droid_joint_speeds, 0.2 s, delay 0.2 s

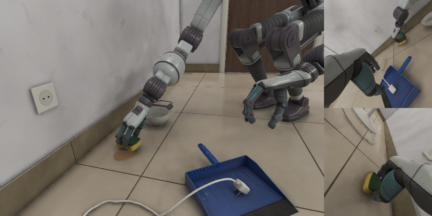R joints 76 14 -55 59 -6 -31 23, 901 -43 49, 29 -25 -93, 83 55 11, 45, tips 21 23 154, 30 88 155, 6 87 155. L joints 14 39 -3 119 6 -22 9, 576 335 215, 41 11 -91, -85 40 -33, 54, tips 21 -21 153, 30 -95 154, 5 -95 155. Torso joints 33. Camera 1078 702 486, -39 -85 -37, -90 44 -6

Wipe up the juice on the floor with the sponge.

[0.00, -0.07, 0.03, -0.18, -0.08, 0.12, 0.03, 0.75, 0.000, 0.000, 0.000, 0.000, 0.000, 0.000, 0.000, 0.000, 0.000, 0.00, 0.00, 0.00, 0.00, 0.00, 0.00, 0.00, 0.54, 0.000, 0.000, 0.000, 0.000, 0.000, 0.000, 0.000, 0.000, 0.000, 0.000]
